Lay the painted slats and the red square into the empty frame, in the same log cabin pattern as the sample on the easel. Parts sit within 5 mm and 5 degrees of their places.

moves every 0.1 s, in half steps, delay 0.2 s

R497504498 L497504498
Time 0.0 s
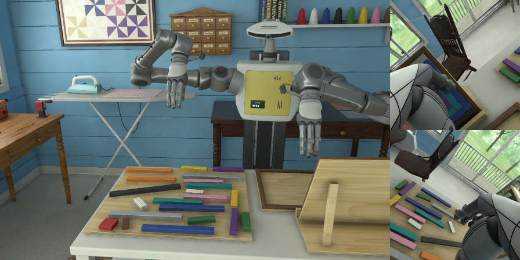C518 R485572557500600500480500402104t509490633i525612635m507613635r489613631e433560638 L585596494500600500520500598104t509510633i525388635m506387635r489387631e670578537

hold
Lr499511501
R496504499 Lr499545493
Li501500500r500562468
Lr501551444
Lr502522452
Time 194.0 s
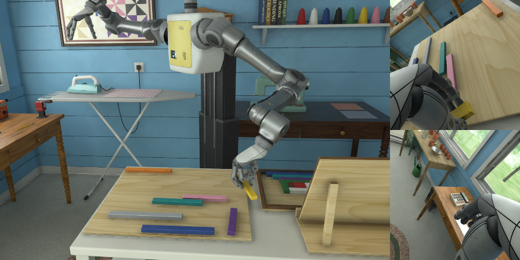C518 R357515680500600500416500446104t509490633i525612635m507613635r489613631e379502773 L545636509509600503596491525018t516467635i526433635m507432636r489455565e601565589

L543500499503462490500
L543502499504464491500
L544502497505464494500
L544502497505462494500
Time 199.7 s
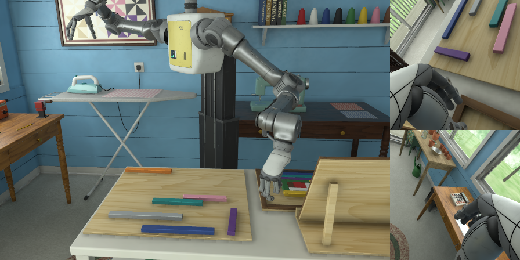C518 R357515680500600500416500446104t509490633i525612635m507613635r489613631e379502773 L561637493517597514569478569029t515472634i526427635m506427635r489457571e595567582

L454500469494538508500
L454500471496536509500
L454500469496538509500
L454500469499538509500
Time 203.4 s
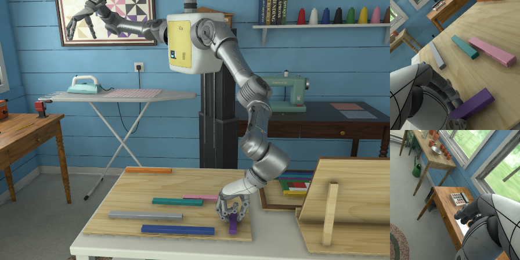C518 R357515680500600500416500446104t509490633i525612635m507613635r489613631e379502773 L527643470500600500599500483019t516468634i525433636m507433636r489456567e557564543

L544476555497498490500
L558488572498498486500
L566496583498498486500
L569500585498498486500
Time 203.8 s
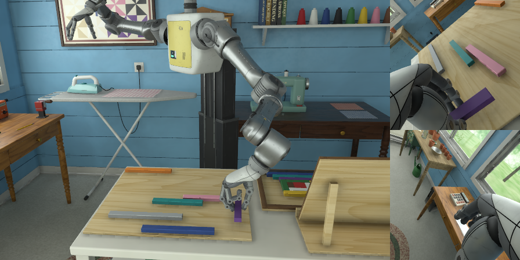C518 R357515680500600500416500446104t509490633i525612635m507613635r489613631e379502773 L534637478507600499599493485019t516468634i526433635m507433636r489456566e576563555

L569502585499498487500
L569504585501496486500
L569506585499496484500
L569510585499498484500
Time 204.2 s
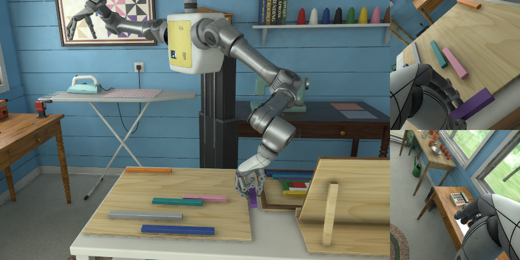C518 R357515680500600500416500446104t509490633i525612635m507613635r489613631e379502773 L549636495518598497598482487019t516468634i526433635m507433636r489456566e594560571

L569514585499498484500
L567516584499498484500
L562516578499498484500
L551514562499498487500
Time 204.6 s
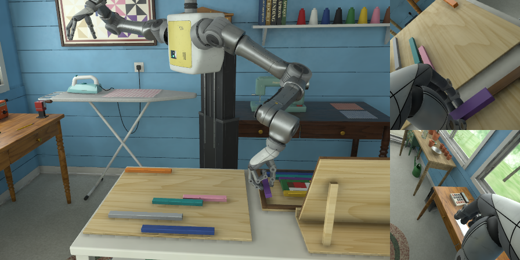C518 R357515680500600500416500446104t509490633i525612635m507613635r489613631e379502773 L564638513529596496595471489019t516468634i526433635m507433636r489456566e605556586

L535512543500498490500
L519508524
L507504510
hold
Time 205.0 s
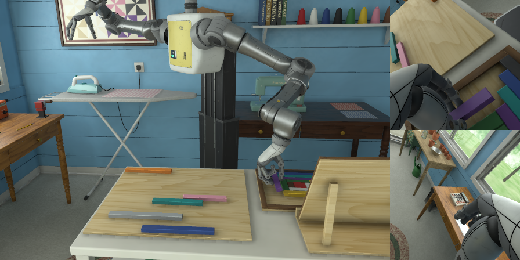C518 R357515680500600500416500446104t509490633i525612635m507613635r489613631e379502773 L573640524537593496592463491019t516468634i526433635m507433636r489456566e610553595

hold
hold
L502514501500504500500
L500524500500506500500
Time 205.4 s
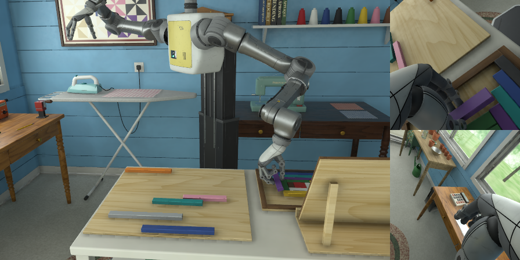C518 R357515680500600500416500446104t509490633i525612635m507613635r489613631e379502773 L574640525537593496592463491019t516468634i526433635m507433636r489456566e610553595

L500524500
L500518500
hold
hold
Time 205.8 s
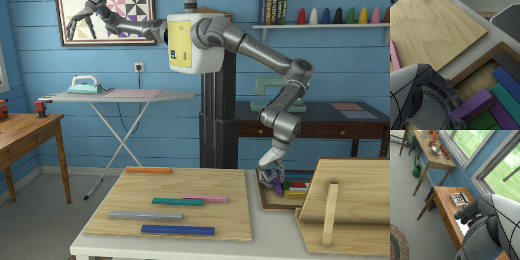C518 R357515680500600500416500446104t509490633i525612635m507613635r489613631e379502773 L574645525537593496592463488019t516468634i526433635m507433636r489456566e608555594

hold
L502500504t500498500i500501500m500501500
L504500505t500501500i500501500m500501500
L504500505i500499500m500499500
L504500505
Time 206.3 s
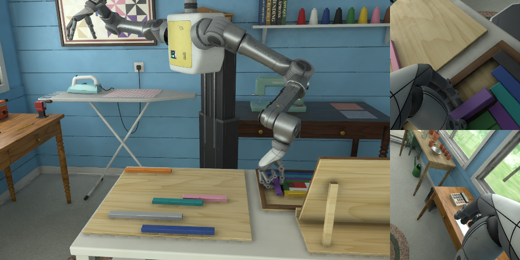C518 R357515680500600500416500446104t509490633i525612635m507613635r489613631e379502773 L574645525537593496592463488019t515468634i526433635m507433636r489456566e609555594

L503498502t500501500i500498500m500498500
L504498501i500498500
L510498500t499503500i500495500m500494500r500500502
L516500499i500496500m500495499r500501504
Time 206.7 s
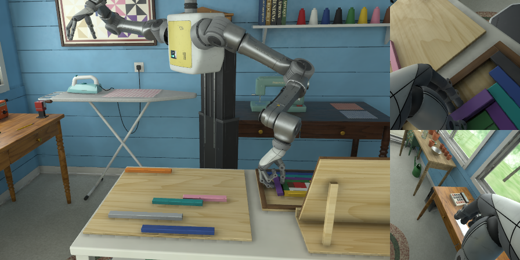C518 R357515680500600500416500446104t509490633i525612635m507613635r489613631e379502773 L575644526537593496592463488022t515470634i526431635m507431636r489456566e609555595

L514502501r500501504
L512502501
hold
L502502501
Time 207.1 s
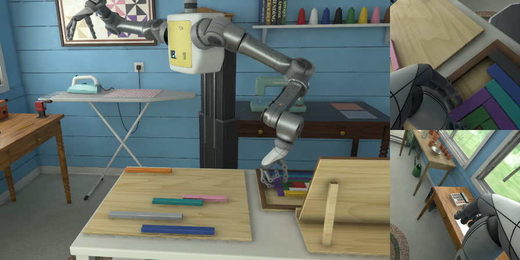C518 R357515680500600500416500446104t509490633i525612635m507613635r489613631e379502773 L577644525537593496592463488030t515472634i526426636m507426635r489457570e609554595

L496502502m500501500
L492500501
L493492502i500501500
L496480502r500500501
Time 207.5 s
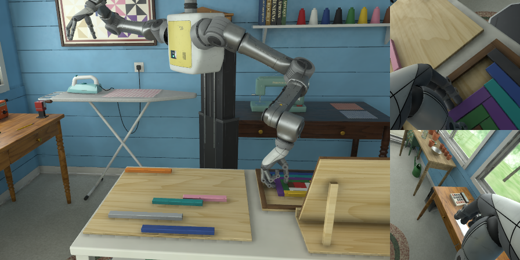C518 R357515680500600500416500446104t509490633i525612635m507613635r489613631e379502773 L577644525537593496592463488030t515472634i526426636m507426635r489457570e609554595

L494474498499494502500
L486474495500488503500
L474482491501478506500
L462488487500468507500
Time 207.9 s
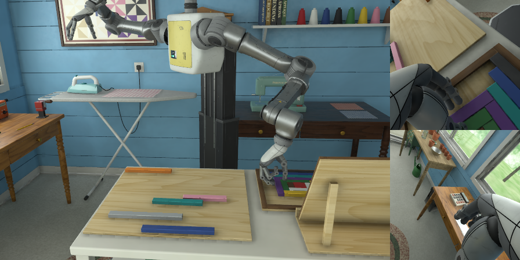C518 R357515680500600500416500446104t509490633i525612635m507613635r489613631e379502773 L575640525537593496593463491029t515472634i526427636m507427635r489457571e610552595

L453496483499462509500
L449500482499462509500
L446502483499462509500
L447502484497462510500e477542511
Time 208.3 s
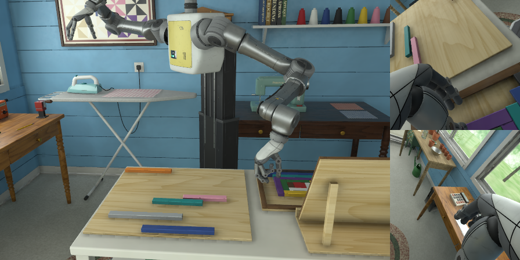C518 R357515680500600500416500446104t509490633i525612635m507613635r489613631e379502773 L566637522532595504594468513029t515472634i526427636m507427635r489457571e608557595

L447502484496462509500
L449500482496462509500
L449500482494462508500
L447502484494464508500
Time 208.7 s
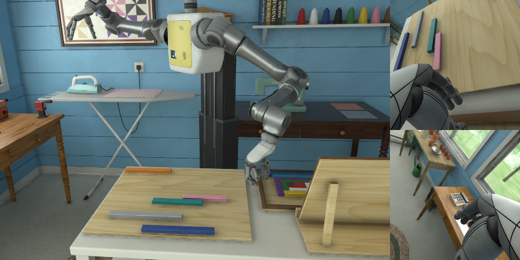C518 R357515680500600500416500446104t509490633i525612635m507613635r489613631e379502773 L554637519523597510588474539029t515472634i526427636m507427635r489457571e602566597

L446502485494464508500
L447502484494462508500
L449502485494462505500
L449502485494462505500
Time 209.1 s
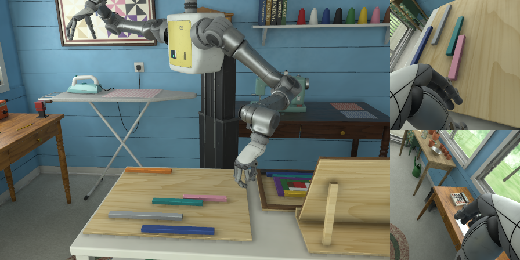C518 R357515680500600500416500446104t509490633i525612635m507613635r489613631e379502773 L543637515515598512576481562029t515472634i526427636m507427635r489457571e595577600

L447502484491462506500e438560517
L446502485491462506500e431560516
L446504485492464504500e426556513
L446506485492464504500
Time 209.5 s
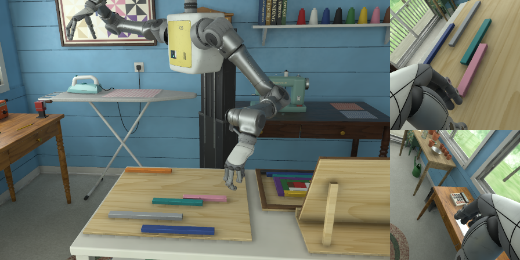C518 R357515680500600500416500446104t509490633i525612635m507613635r489613631e379502773 L531637511507599510556488582029t515472634i526427636m507427635r489457571e582589603

L446510485490462503500
L446514485490462503500
L451516486492464501500
L457516488492466501500
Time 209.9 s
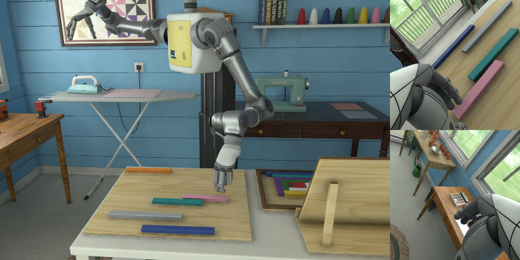C518 R357515680500600500416500446104t509490633i525612635m507613635r489613631e379502773 L520638508502600506532494595029t515472634i526427636m507427635r489457571e565600606

L467512491493472500500
L479510495494480498500
hold
hold
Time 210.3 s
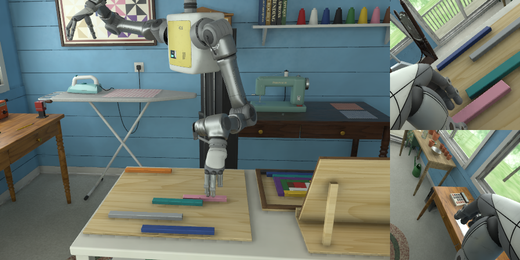C518 R357515680500600500416500446104t509490633i525612635m507613635r489613631e379502773 L511641505500600501510499600029t515472634i526427636m507427635r489457571e550605608

L503502500500500500500
hold
L501504498
L503512500
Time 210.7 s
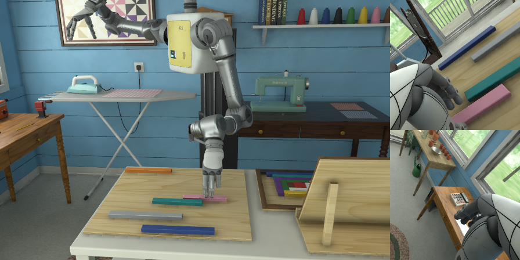C518 R357515680500600500416500446104t509490633i525612635m507613635r489613631e379502773 L510641505500600500507500600029t515472634i526427636m507427635r489457571e549605608

L504522501
L504526501e507498500
L502524501e514496495
hold
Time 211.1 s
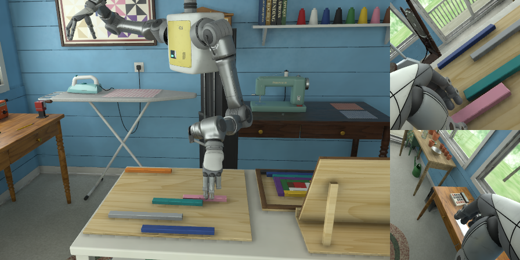C518 R357515680500600500416500446104t509490633i525612635m507613635r489613631e379502773 L510644505500600500507500600029t515472634i526427636m507427635r489457571e550605608

L503506500
hold
hold
Lt500498500i500502500m500501500
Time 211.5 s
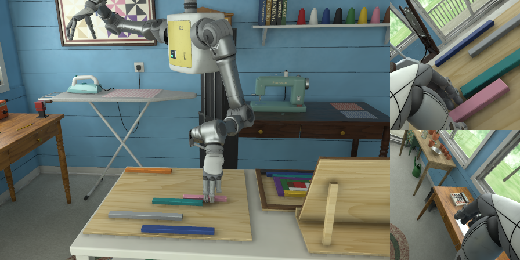C518 R357515680500600500416500446104t509490633i525612635m507613635r489613631e379502773 L510646505500600500507500600029t515472634i526427636m507427635r489457571e551605608

Lt501495500i500506500m500505500
Lt501495500
Lt501495500i500505500m500505500
Lt501496500m500504500
Lt500496499i499503499m500501499r500500499
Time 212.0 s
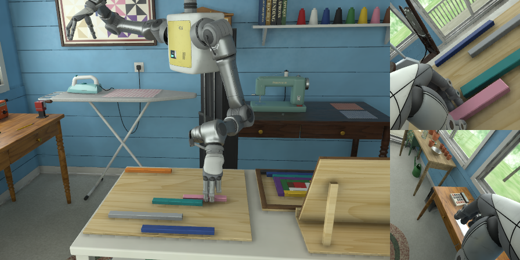C518 R357515680500600500416500446104t509490633i525612635m507613635r489613631e379502773 L511646505500600500507500600020t515468634i526432636m507432635r489457571e551605608

L502500501r500500497
L502486501
L503472500t500497499r500500497
L514462498502500501500t500497499r500499498
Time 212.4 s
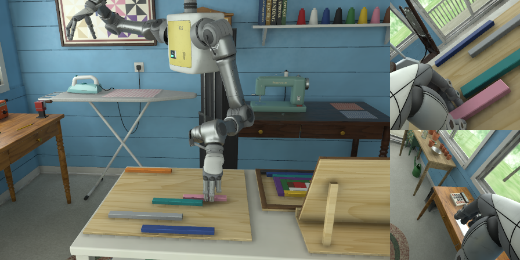C518 R357515680500600500416500446104t509490633i525612635m507613635r489613631e379502773 L510645505500600500507500600019t516467634i525433636m507432635r489457568e551605608

L531462498504500501500
L560472496508500499500t500496499m500501500r500499499
L584484494513502499500
L601494494514502501500
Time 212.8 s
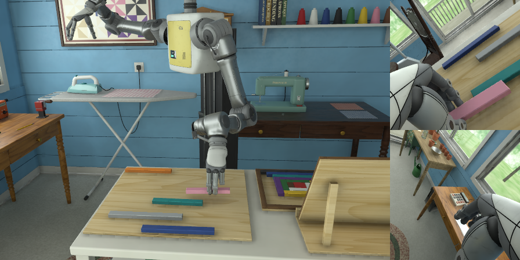C518 R357515680500600500416500446104t509490633i525612635m507613635r489613631e379502773 L517637505500600503507497600019t516468634i525433636m507432635r489455566e556603606

L608498492513500499500
L611502494514500498500
L612502493514500498500
L612502493513500499500
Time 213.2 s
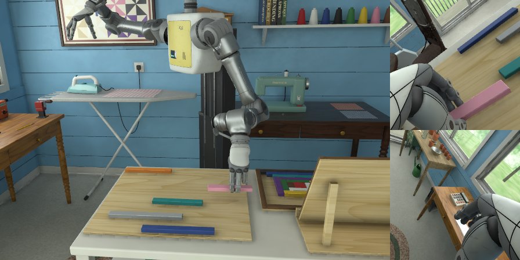C518 R357515680500600500416500446104t509490633i525612635m507613635r489613631e379502773 L538636504501599513508487599019t516468634i525433636m507432635r489455566e570597603

L612502493513500499500
L611504494514502498500
L611506494514502498500
L612510495513500499500
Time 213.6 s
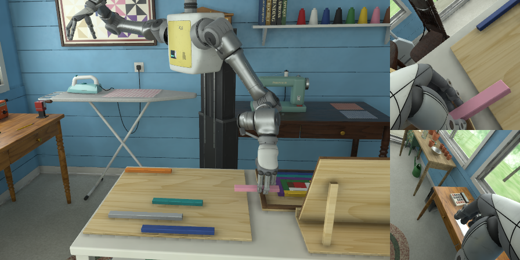C518 R357515680500600500416500446104t509490633i525612635m507613635r489613631e379502773 L561637503502597523509477597019t516468634i525433636m507432635r489455566e582588601

L611514494511500498500
L604514494512500497500
L592514496512500497500
L568512498508500499500t499496499r500500499
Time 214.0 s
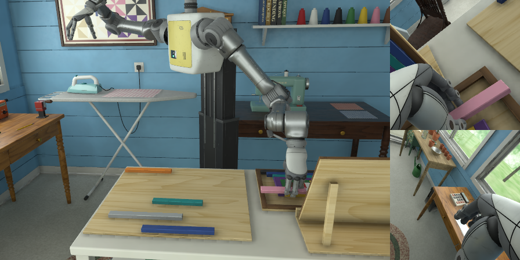C518 R357515680500600500416500446104t509490633i525612635m507613635r489613631e379502773 L584639502503595532509467594019t516468634i525433636m507432635r489455566e590580596

L543508499506500499500t499496499
L520504500t499496499
Lt499496499
Lt499496499
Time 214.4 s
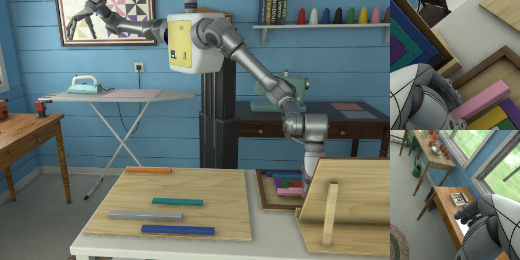C518 R357515680500600500416500446104t509490633i525612635m507613635r489613631e379502773 L594641501503593538509462592019t516468634i525433636m507432635r489455565e592576592

Lt499496499i500503499
L502502501t499496499
L502512501t499496499
L500522500500496503500t499496499
